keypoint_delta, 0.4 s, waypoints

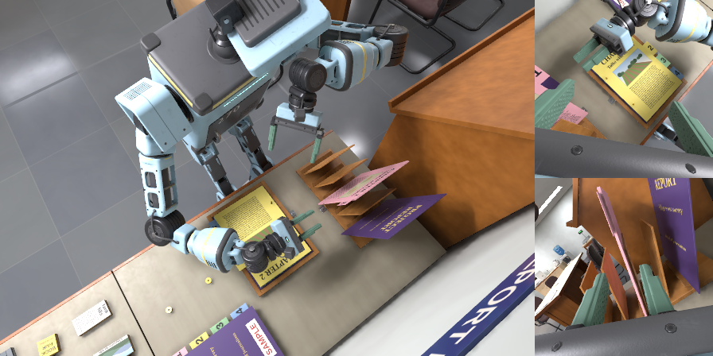R 122 995 328, 83 6 55, 47 46 -75, 37. L 54 816 462, -16 81 -57, -93 8 37, 110. Base. Camera 1195, -2 90 43, 100 2 0

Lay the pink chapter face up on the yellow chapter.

R527499508492493507499483507 L501500500 B500500500
